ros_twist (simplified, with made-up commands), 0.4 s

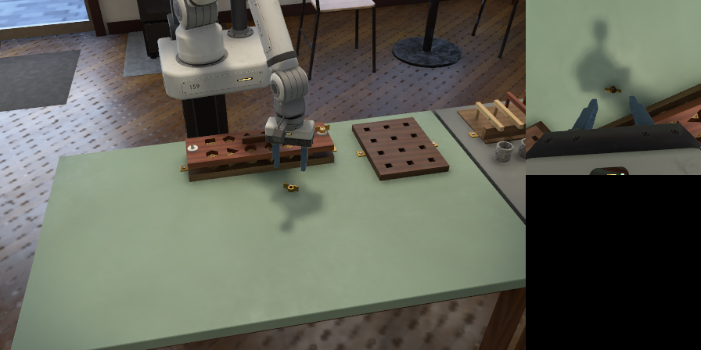R 590 144 866, 0 0 -100, -45 -90 0, 56. Base. Camera 1583 -120 1642, -77 15 -62, 22 97 -4

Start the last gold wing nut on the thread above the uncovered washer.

twist: {linear: {x: 0.004, y: 0.000, z: -0.087}, angular: {x: -0.01, y: 0.00, z: -0.42}}
gripper: {position: 0.056}
cmd_vel: {linear: {x: 0.000, y: 0.000}, angular: {z: 0.000}}
